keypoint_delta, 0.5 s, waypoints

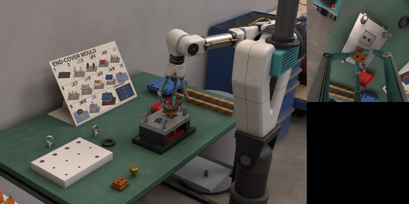R 97 757 1582, -4 100 4, -78 -6 62, 28, tips 0 -16 196, 21 8 198, -21 9 198. Base. Camera 1735, 1 42 91, 100 -3 0

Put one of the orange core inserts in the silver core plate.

R500508500489499509512500491t500506498i481494493m518492494 B500500500
